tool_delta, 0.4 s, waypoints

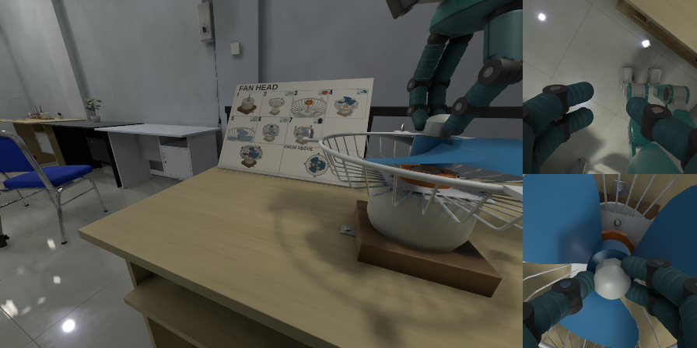R 212 14 226, 0 100 0, 15 0 99, 20, tips 0 -19 145, 12 17 146, -12 19 146. L -283 -99 129, 0 100 0, 99 0 13, 25, tips 0 22 145, 12 -21 146, -12 -21 146. Base. Camera 195, 0 34 94, 100 0 0

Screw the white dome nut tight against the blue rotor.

R502500499500500606484t500519492i500485494m500483494 L500500500500500500501t500499501i500500500m500500500
